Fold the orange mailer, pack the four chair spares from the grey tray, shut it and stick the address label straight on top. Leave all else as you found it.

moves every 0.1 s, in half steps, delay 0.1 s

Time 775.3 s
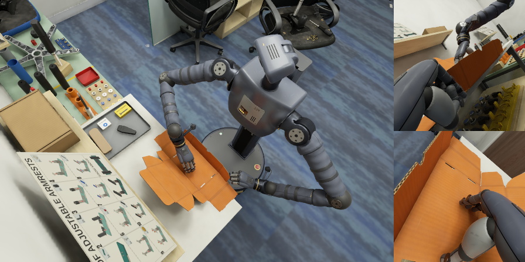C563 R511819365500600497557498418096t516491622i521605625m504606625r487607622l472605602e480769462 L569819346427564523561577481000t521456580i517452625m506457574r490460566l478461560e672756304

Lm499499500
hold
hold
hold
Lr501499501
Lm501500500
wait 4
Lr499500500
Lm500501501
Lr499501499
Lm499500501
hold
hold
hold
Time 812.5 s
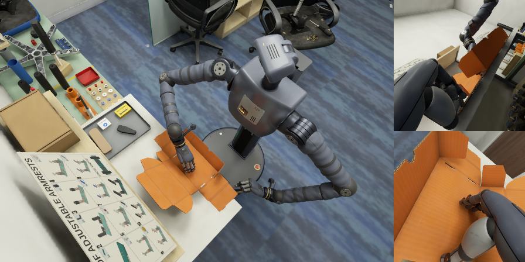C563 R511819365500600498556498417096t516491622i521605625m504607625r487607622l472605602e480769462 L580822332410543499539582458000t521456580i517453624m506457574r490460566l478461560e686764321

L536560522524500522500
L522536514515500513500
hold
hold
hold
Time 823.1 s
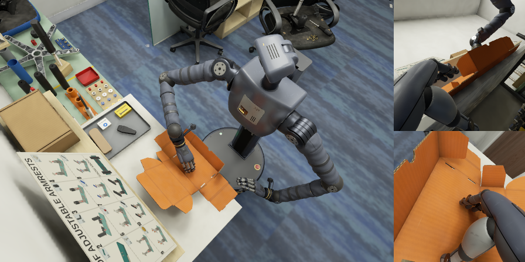C563 R511819365500600497557498418096t516491622i521605625m504606625r487607622l472605602e480769462 L585834335405530504527592471096t515507625i521396625m504395625r488397622l472398604e679779329

L483536490507500505500t500498500i500506501m500505500r500505500l500504502
L476524480504500504500i500503500m501500500r500503500
Rm500495502 L469510475t500490502i500506501m500502500r500504500l500503501
L469496473t500502500i500500499r500502500l500499499
L471482475500500500500t500501499i500503499m500505500r500504500l500500501
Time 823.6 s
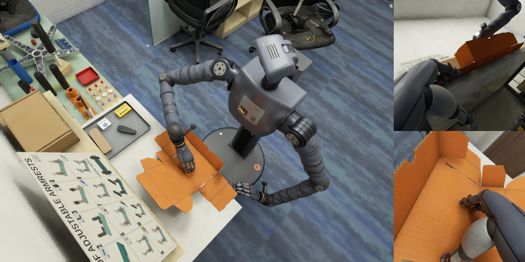C563 R511819365501600497557498418096t516491622i521605625m504606625r487607622l472605602e480769462 L579840331403525506523594475083t515501626i521404626m504400625r488403621l472403606e671787330

L478466482i500502499m500505500l500503502
L483450488502500502500t500494499i500505500m500505500r500505500
L485436491504500502500t500497499i500504500m500505500l501504502
L483424494504500504500t500496500i500506500m500505500r500505500l500504502
L482416498505500506500t500496500m500505500r500504500l500505502
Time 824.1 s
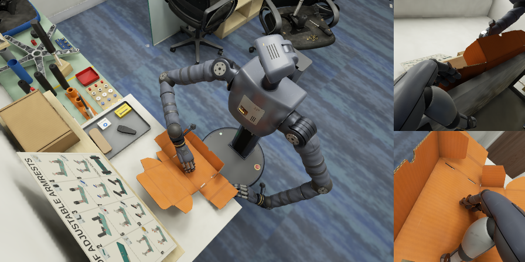C563 R511819365501600497557497418096t516491622i521605625m504606625r487607622l472605602e480769462 L573827327403524506522595476075t515499624i521409625m504409625r488409621l472407608e676780325

L476412504505500506500t500495500i500505500m500505500r500505500l500505501
L470416517504500504500t500495500
L461426530t500496500l500502500
L448440545502500502500t500492500i500504500m500503500
L439454556t500486499i500506500m500505499e485522508
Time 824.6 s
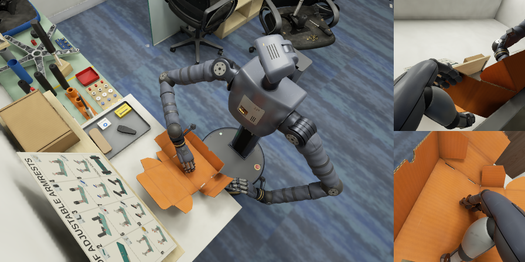C563 R511819365501600497557497418096t516491622i521605625m504606625r487607622l472605602e480769462 L565805332403521507519596479061t515493624i521417625m504415625r488415621l472413609e679774323

L432468563t500499500i501498500m499500500e473538515
L441480554t500504500i501494500m500498500
L469492529i501492500
L504502496i500494500m500499500
L540512460
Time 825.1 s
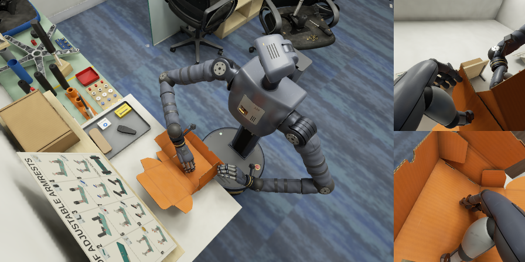C563 R511819365501600497557497418096t516491622i521605625m504606625r487607622l472605602e480769462 L552798344402520507518596480059t515490624i521415625m504416625r488415621l472413609e675780325

Rm500495501 L566520435
L573526428i500500501
R495504509502500500500 L572530434i500501501
R490476519493504493500 L571530449498500496500i500502500
R483452528485504487500 L567518465493500493500i500503500
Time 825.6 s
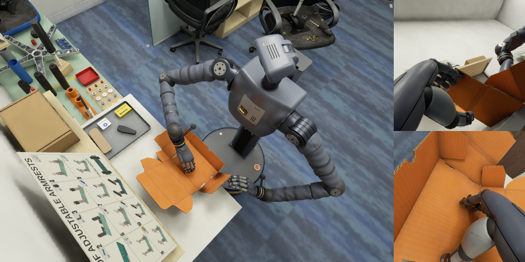C563 R511818366502600497556496417096t516492622i521605625m504604626r487607622l472605602e480767466 L570805328402521507519596480061t515490624i521413626m504416625r488415621l472413609e682768320

R475452535478502484500t499497501m500502499 L553488487489504489500
R468466539474502483500t499496501m500504499 L526458501486508483500i500501500
R460478540472502483500m500504499 L488434505488514481500
R454486541472500481500t500499500 L460420504492518481500
R452492539472500481500 L446414501494520479500
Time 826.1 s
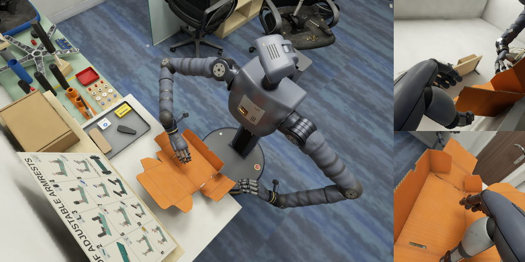C563 R503808375517595474552469420096t515488623i521605625m504606625r487607622l472605602e483759485 L577796326407535512530590468059t515490624i521416626m504416625r488415621l472413609e685747311

R451494537472500483500 L440418504494518481500
R449498537472500483500 L435436513492512485500
R449500537472500481500e520512522 L426460526491504491500
R451500537472500481500 L419488538490496497500
R449498537470500483500e525536506 L414508549490492499500
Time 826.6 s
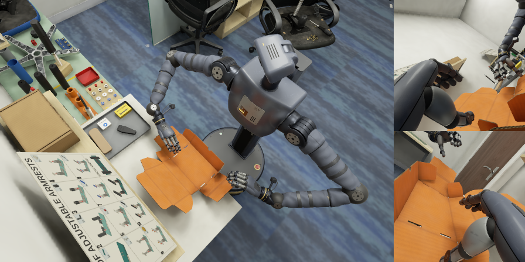C563 R490806385532580450543440432096t515488623i521605625m504606625r487607622l472605602e489761493 L559780330415550518539582458059t515490624i521416626m504416625r488415621l472413609e680751308

R451500535470500483500e532556495 L411518555490488501500
R459502530476500484500e529554487 L411524557488488501500
R480502516489498491500e515530490 L415532553484490498500
R496502504498498498500 L420540548481492492500t500501500i500499500m500499500r500499500l500499500
L430550543478496486500
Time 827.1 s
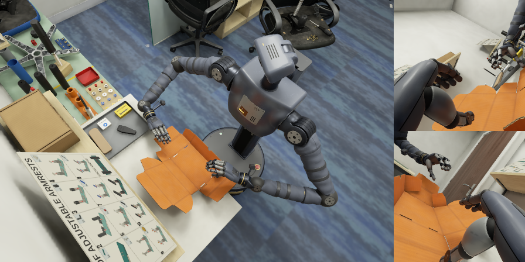C563 R480805391542564435535423446096t515488623i521605625m504606625r487607622l472605602e495771492 L535786344415553504545575452060t515490624i521416626m504416625r488415621l472413609e660775309

L436558539476498480500t500502500i500498500m500498500l500499500
L441562534474500477500
L453558529475502472500t500502500r500499500l500499500
L468548521477504470500
L485538514481504470500m500499500
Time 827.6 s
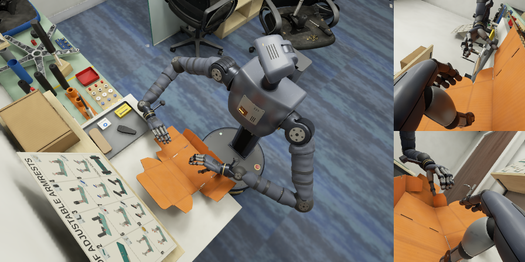C563 R480806391541564436535423446096t515488623i521605625m504606625r487607622l472605602e495771492 L520802352428569489559551438064t515493624i521414626m504414625r488413621l472411609e635775301

L499532506483504468500
L506528503484504465500i500499500r500499500
L508526501484506465500e444456480
L506528501485506467500e446462485
L504530502487504471500e447470493
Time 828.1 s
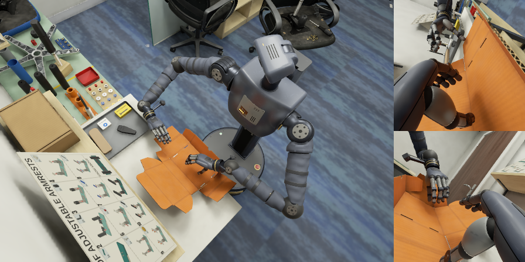C563 R480806391541564436535423446096t515488623i521605625m504606625r487607622l472605602e495771492 L521811353452585479567520429065t515493624i521413626m504413625r488412621l472411609e619763294

L502532502489502475500e452480499
L500536502492500479500e458490504
L500532502494500484500
L500518500495500492500
L502518496497500494500i502499500
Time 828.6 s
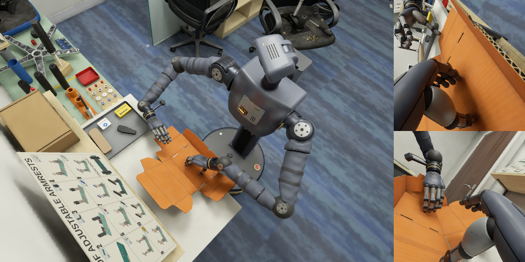C563 R481805392541564436535423446096t515488623i521605625m504606625r487607622l472605602e495771492 L522818354467590472568502426065t515494624i519414625m504413625r488412621l472411609e610760295

Li502499500
hold
Li503499500
Li503499501
R498500496 Li504499501
R496502496
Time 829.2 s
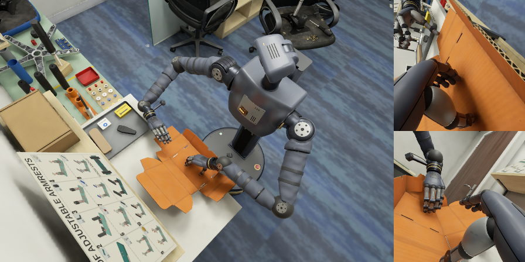C563 R481805391541564436535423446096t515488623i521605625m504606625r487607622l472605602e495771492 L522818354468591472568501426065t515493624i518413625m504413625r488412621l472411609e610759295

hold
Li505499501
Lt501501500
Li505499501
L502518498i506499501
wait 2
Rt503502501i500503499 Lt499500500
Rt528518502i501512495m500507499r500502499 Li505498500
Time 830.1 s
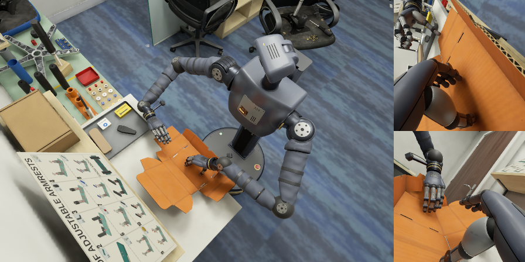C563 R480806391541564436535423446096t515488623i521605625m504606625r487607622l472605602e495771492 L522818353467590473568503426066t516494624i521413626m504413625r488412621l472411609e610759294

Rt554549492i503522488m500518496r499512496l498503498
Rt555576472i505534475m500534487r497523489l495507495
Rt522588455i504524481m501533484r496527484l491514488
Rt489569460m501522486r497524482l491515486
Rt478538478i501504495m500513489r498514488l493511489
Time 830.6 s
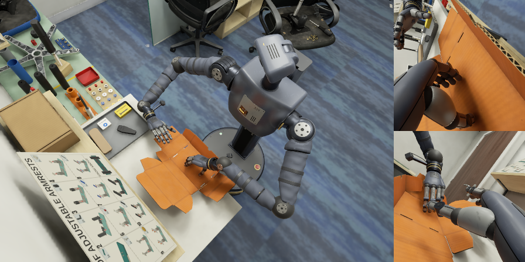C563 R480806391541564436535423446048t579578588i526638604m504644611r484634608l466613596e495771492 L522818353467590473568502426066t515494624i521413625m504413625r488412621l472411609e610760295

Rt487512494i500502498m500504496r499503497
Rt494497504i495487511m499482512r500491507
Rt493482511i491452525m499436520r502455520l501485509
Rt484468512i491423521m501404489r505414502l508445511 Li505498501
Rt473459503i497431509m503420455r507414464l515424483
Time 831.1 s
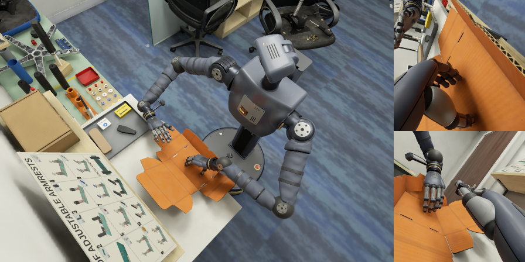C563 R480806391541564436535423446001t555590585i518607624m503605625r484611618l462609598e495771492 L522818353467590473568502426066t515494624i521413625m504413625r488412621l472411609e610760295

Rt471462494i500462498m503461453r505448450l513442459
Rt480475494l511478463
Rt489486498m500498493
Rt496495498i500498500m500499498r500500494l501500495
R485504493506502501500t498498498i501495499m500500499r500501496l500500496e499506494
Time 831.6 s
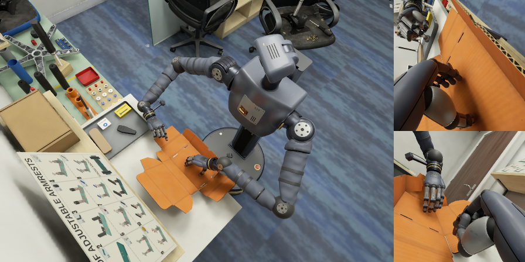C563 R480806391541564436535423446000t523545583i516553626m506543575r490539570l478538563e495771492 L522818353467590473568503426066t515494624i521413626m504413625r488412621l472411609e610760295

R456514480517508508500e492510479
R432522467523514514500 Li506498500
R428524459525514514500
R435522450523512514500
R441520438521512512500 Li505498500
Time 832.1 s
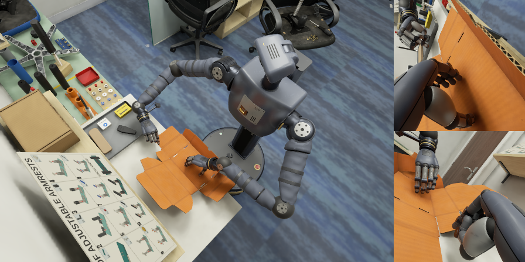C563 R466810384529578445536438431000t522544581i517548625m506544574r490540567l478538559e489773481 L522818353467590473568503427066t515494624i521413625m504413625r488412621l472411609e610760294

R465522435515508509500
R511526447504498504500
R543524466494492497500e508520481
R551516491485490493500
R551504511481488490500
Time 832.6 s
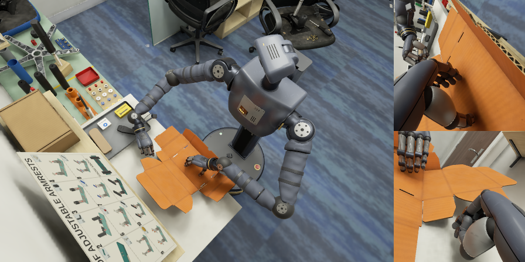C563 R466816371527582449538442428000t521544581i517548625m506544574r490540567l478538559e488777472 L522818353467590473568503427066t515494624i521413625m504413625r488412621l472411609e610760294

R553490523479488488500
R551476523479490488500i500499500
R547468511483494490500 Li504498501
R548468497487498491500
R549476483489500493500i500501500e514506515
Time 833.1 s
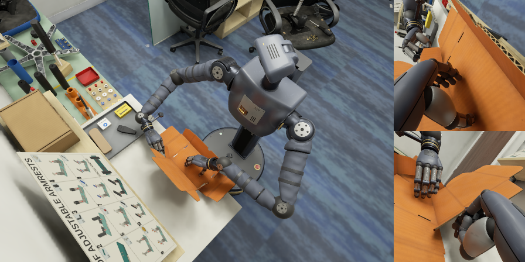C563 R480810374539568438537427442000t521544581i517546624m506544574r490540567l478538559e495781479 L522818353467590473568503427066t515494624i521413625m504413625r488412621l472411609e610760294

R545484471493504495500
R540494462498506496500i499502501
R534506458498508498500
R524514459498510500500i499503501 Li504497500
R512520463500512500500i499505502
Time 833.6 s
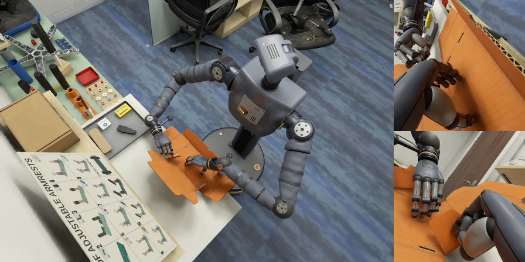C563 R492808365537564433532423444000t521544581i518545624m506544574r490540567l478538559e498785478 L522818353467590473568503427066t515494624i521413626m504413625r488412621l472411609e610760294

R503522468500512500500
R500520478500510500500
R499510490
R493496509500498500500
R480480536500490500500e480474518
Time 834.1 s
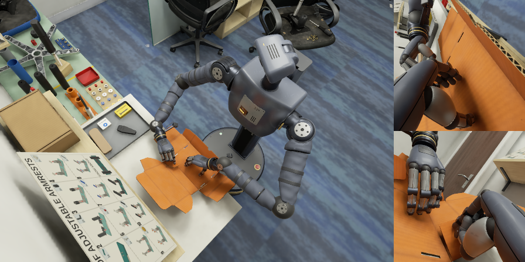C563 R493812360532564430528423442000t521544581i517548625m506544574r490540567l478538559e500787476 L522818353467590473568502427066t515494624i521413625m504413625r488412621l472411609e610760294

R470474557500486500500
R464482564500486500500
R473496567i500501500
R488508576500502498500i500499500
R506516584500510498500e544488574 Li505498501
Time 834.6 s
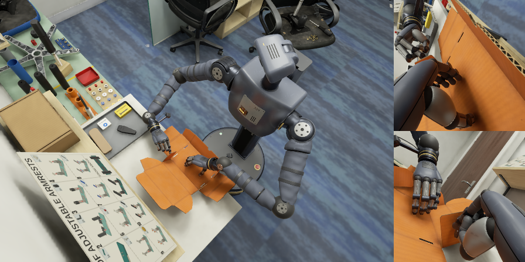C563 R486808376538564433533423445000t521544581i517547624m506544574r490540567l478538559e499780486 L522818353467590473568503426066t515494624i521413625m504413625r488412621l472411609e610760294

R523518590500518500500e575498583
R531520591500520500500e595502583
R535522591500520500500e602498574
R539524589502520498500e599488566
R546526582502518498500e594480559
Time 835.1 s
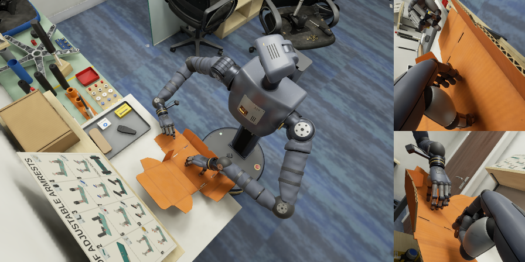C563 R493812401526564428523423440000t521544581i517548624m506544574r490540567l478538559e523778508 L522818353467590473568503427066t515494624i521413626m504413625r488412621l472411609e610759294

R555530569500514500500e591484545
R567534550500512500500e590490531
R562526516500508498500e566496513
R535510470500500498500e516510494 Li505497500
R506494441500492500500e466518481
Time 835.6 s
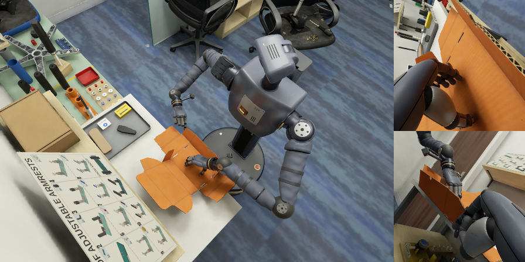C563 R508819413518564425515423438000t521544581i517548624m506544574r490540567l478538559e541777514 L522818353467590473568502427066t515494624i521413626m504413625r488412621l472411609e610760294

R484482439500484500500
R476476446502480500500
R480476442502476500500
R490478437502472500500i500502501m500500502
R502484436502470500500
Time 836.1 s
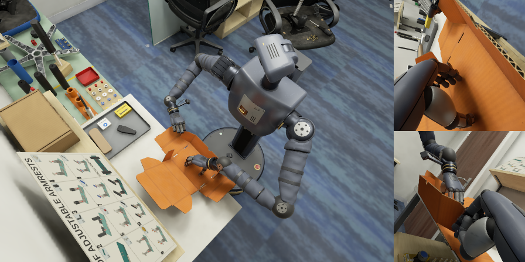C563 R505813398530564429526423441000t521544581i518544623m506544574r490540567l478538559e522781505 L522818353467590472568502427065t515494624i521414625m504413625r488412621l472411609e610760294

R514490442500470500500i499504501e436516444 Li505496500
R527494451500472500500i499504501
R534502460500476500500m500500499
R537508472500480500500
R537512484500486500500i499505502
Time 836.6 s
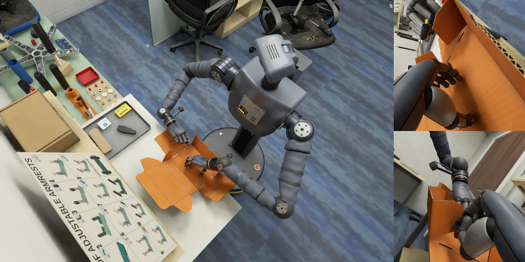C563 R512812385547564440540423450000t521544581i518546624m506544575r490540567l478538559e511786491 L522818353467590473568502427066t515494624i521413625m504413625r488412621l472411609e610760294

R534514495500490500500
R526512499500492498500i499505501
hold
R492496503500502500500i499504501 Li505496501
R473480511500508500500i500500501
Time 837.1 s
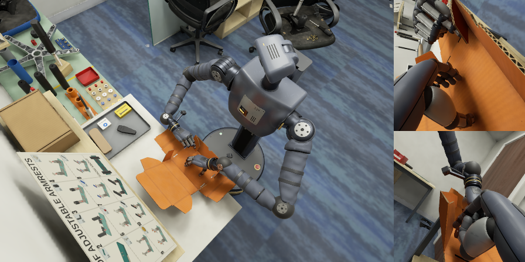C563 R519814384552564444543423453000t521544581i517551625m506544574r490540567l478538559e512787490 L522818353467590473568502427066t515494624i521413625m504413625r488412621l472411609e610760294

R460472520500512500500
R456478526500514500500i500497499
R457486532500516500500i500498499e504472536
R460494540500516500500i500499500e510472539
R465484536500512500500e506472536
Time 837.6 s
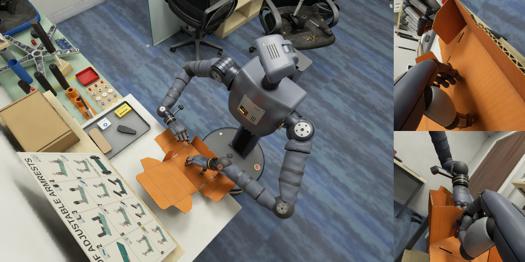C563 R508808391544564438538424448000t521544581i517547624m506544574r490540567l478538559e512781499 L522818353467590473568503427066t515494624i521413626m504413625r488412621l472411609e610759294

R474456521502506502500 Li505495500
R480440504507500507500
R483452490512496515500
R484470478514494521500
R485484471519494524500
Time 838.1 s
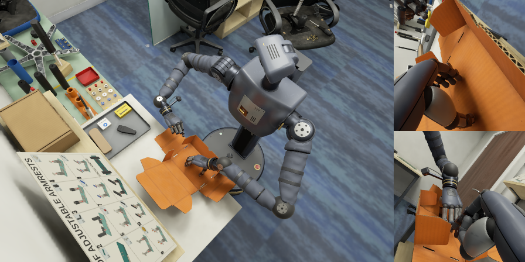C563 R502797393537572441543430442000t521544581i517548625m506544574r490540567l478538559e504771502 L522818353467590473568502427066t515494624i521413626m504413625r488412621l472411609e610760294

R485492467521492526500
R485496467519492528500
R483496468519494528500
R485494467521494526500
R485494467521492526500
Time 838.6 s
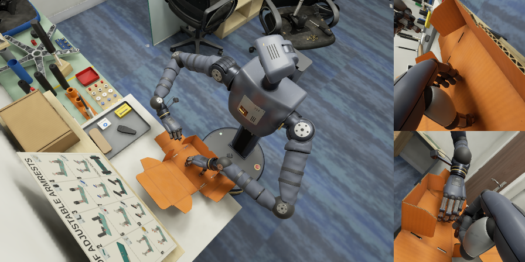C563 R498796385519589458562456435000t521544581i517548625m506544574r490540567l478538559e491765493 L522818353467590473568502427066t515494624i521413626m504413625r488412621l472411609e610760294

R485496467519492528500
R485496467519492528500 Li505495499
R485496467521492528500
R485496467521494528500
R485498467519494528500
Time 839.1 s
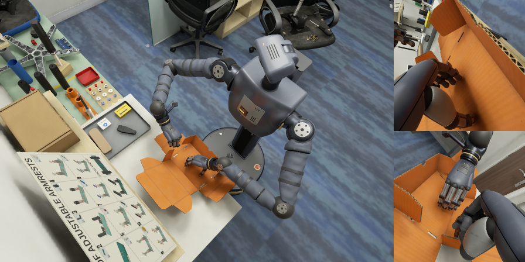C563 R493795377497597477575487435000t521544581i517548625m506544574r490540567l478538559e482766476 L522818353467590472568502427066t515494624i521413624m504413625r488412621l472411609e610760294

R487498475516494522500 Li505495501
R493498487
hold
Li505496501
hold
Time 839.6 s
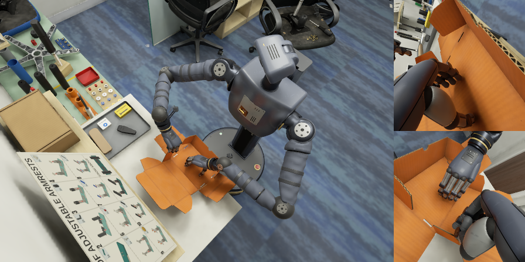C563 R491794373485598486577503437000t521544581i517548625m506544574r490540567l478538559e480766468 L522818353467590473568502427066t515494624i521413625m504413625r488412621l472411609e610760294

hold
hold
Rt499500506i499507502m500500503
Rt498493527i499525505m499503520r500498511l500499504
Rt496470541i500540503m498525542r499505534l500500524 Li505495500
Rt495452535i504546498m498549545r498540552l497522545
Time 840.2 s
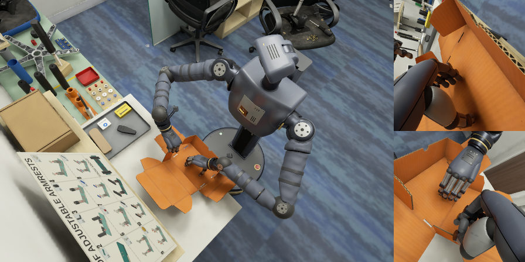C563 R491794373485598486577503437008t519536608i516572629m505548598r490538582l479536568e480766468 L522818353467590473568502427066t515494624i521413626m504413625r488412621l472411609e610760294

Rt496452515i505531496m499557528r495567541l494558539
Rt498472501i504518496m500534508r499557518l494560518
Rt499488497m500518499r502526500l498541497
Rm500507499r502509498l500516494
Rl500507496
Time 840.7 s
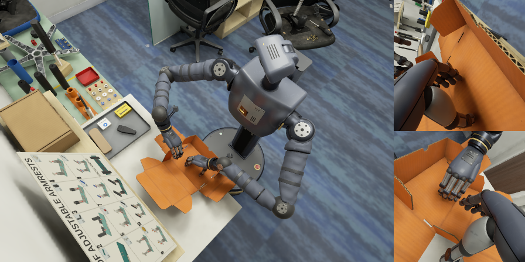C563 R491794373485598486577503437096t515489623i521605624m504605625r488603622l472601604e480766468 L522818353467590473568502427066t515494624i521413625m504413625r488412621l472411609e610760294

Rl500503498
hold
hold
hold
hold
hold
Li505495500
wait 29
Li505495501
hold
hold
hold
hold
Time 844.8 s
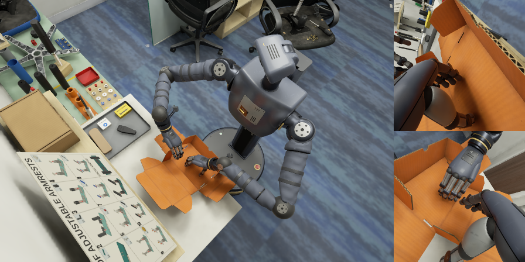C563 R491794373485598486577503437096t515488623i521606624m504606625r488606622l472603603e480766468 L522818353467590473568503427066t515494624i521413626m504413625r488412621l472411609e610760294

Li505494499
hold
hold
hold
hold
hold
hold
hold
hold
hold
Li505495500
hold
hold
hold
Li505496501
hold
hold
hold
Li505495500
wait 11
Li505495499
hold
hold
hold
Li505495501
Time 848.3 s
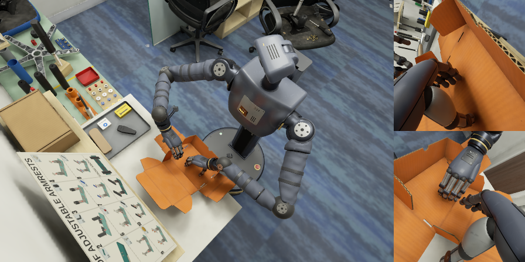C563 R491794373485598486577503437096t515488623i521606624m504606625r488606622l472603603e480766468 L522818353467590473568502427066t515494624i521413625m504413625r488412621l472411609e610760294

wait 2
Li505495501
hold
Rt500509501i500496501m500495500r500496500l500496502
Rt500517501i500488501m500488500r500488500l500490505 Li505495500
Rt500516501i500486501m500488500l500490505
Rt500514500i500489500m500488500r500489500l500489503
Rt500507500i500489500m500488500r500489500l500490502
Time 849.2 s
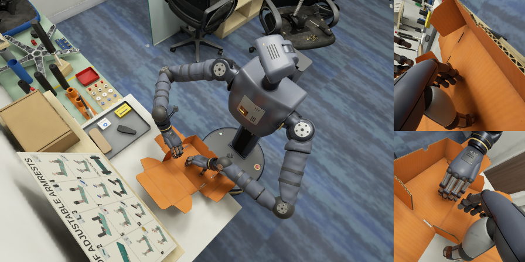C563 R491794373485598486577503437071t515506624i521591626m504593625r488594622l473590609e480766468 L522818353467590473568503427066t515494624i521413626m504413625r488412621l472411609e610760294

Rt500502500i500501500m500497500r500493500l500496501
Rt501514499i500495500m500498500r499494500
Rt500502500i500498499m500497500l500499500
Rm500495500r500496500
Ri500497500m500495500
